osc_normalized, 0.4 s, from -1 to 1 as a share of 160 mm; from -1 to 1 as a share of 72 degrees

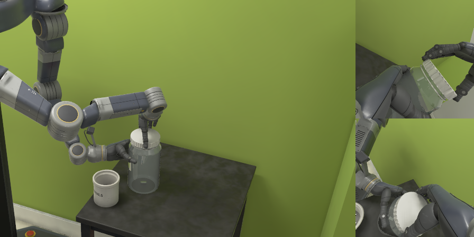R 475 151 962, 0 -1 -100, -47 88 -1, 96, tips 14 -12 123, 21 105 124, 4 105 125, -12 102 122, -28 99 105. L 473 152 884, 99 -17 1, -17 -99 0, 96, tips 16 11 122, 22 -112 120, 5 -112 121, -11 -113 118, -28 -109 99. Camera 1005 -1248 1934, -24 82 -51, 94 32 7

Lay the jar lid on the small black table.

[0.001, 0.001, 0.032, 0.006, -0.004, 0.115, -0.80, 0.000, 0.000, 0.000, 0.000, 0.000, 0.000, 0.000, 0.000, 0.000, 0.000, 0.000, 0.000, 0.000, 0.000, 0.000, 0.001, 0.002, -0.001, 0.000, 0.000, 0.000, -0.94, 0.000, 0.000, 0.000, 0.000, 0.000, 0.000, 0.000, 0.000, 0.000, 0.000, 0.000, 0.000, 0.000, 0.000, 0.000]
